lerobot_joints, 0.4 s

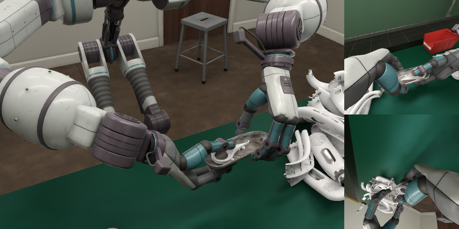R joints -58 138 86 79 142 -56 107, 871 -48 169, 0 100 5, 1 5 -100, 21, tips 21 37 153, 30 79 155, 6 78 154. L joints 128 36 -88 92 75 -58 67, 877 9 182, -9 -40 -91, -100 3 9, 47, tips 21 -23 153, 30 -92 155, 6 -89 155. Torso joints 289. Camera 1297 -396 655, -73 37 -58, 45 90 1
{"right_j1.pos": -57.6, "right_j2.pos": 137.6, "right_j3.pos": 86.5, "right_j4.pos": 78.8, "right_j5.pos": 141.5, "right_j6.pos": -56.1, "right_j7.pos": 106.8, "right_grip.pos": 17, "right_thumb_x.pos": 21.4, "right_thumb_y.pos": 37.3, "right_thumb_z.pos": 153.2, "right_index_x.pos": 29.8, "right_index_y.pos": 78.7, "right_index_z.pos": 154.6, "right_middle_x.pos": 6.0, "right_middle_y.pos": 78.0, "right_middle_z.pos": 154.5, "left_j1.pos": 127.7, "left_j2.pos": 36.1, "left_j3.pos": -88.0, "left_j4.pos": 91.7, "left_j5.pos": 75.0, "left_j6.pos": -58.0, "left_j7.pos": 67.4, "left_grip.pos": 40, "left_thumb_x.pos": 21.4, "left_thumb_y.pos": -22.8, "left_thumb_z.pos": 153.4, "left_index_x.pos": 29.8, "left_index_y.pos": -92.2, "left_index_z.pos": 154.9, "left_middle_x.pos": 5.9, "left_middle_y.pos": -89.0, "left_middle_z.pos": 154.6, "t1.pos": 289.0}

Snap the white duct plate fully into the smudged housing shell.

{"right_j1.pos": -58.4, "right_j2.pos": 137.7, "right_j3.pos": 87.3, "right_j4.pos": 78.2, "right_j5.pos": 142.5, "right_j6.pos": -56.1, "right_j7.pos": 105.6, "right_grip.pos": 17, "right_thumb_x.pos": 21.4, "right_thumb_y.pos": 37.9, "right_thumb_z.pos": 153.3, "right_index_x.pos": 29.7, "right_index_y.pos": 78.4, "right_index_z.pos": 155.2, "right_middle_x.pos": 6.0, "right_middle_y.pos": 78.0, "right_middle_z.pos": 154.9, "left_j1.pos": 127.7, "left_j2.pos": 36.1, "left_j3.pos": -88.0, "left_j4.pos": 91.7, "left_j5.pos": 75.1, "left_j6.pos": -58.0, "left_j7.pos": 67.4, "left_grip.pos": 27, "left_thumb_x.pos": 21.7, "left_thumb_y.pos": -26.6, "left_thumb_z.pos": 152.6, "left_index_x.pos": 29.7, "left_index_y.pos": -89.9, "left_index_z.pos": 154.1, "left_middle_x.pos": 5.9, "left_middle_y.pos": -88.4, "left_middle_z.pos": 154.4, "t1.pos": 289.0}
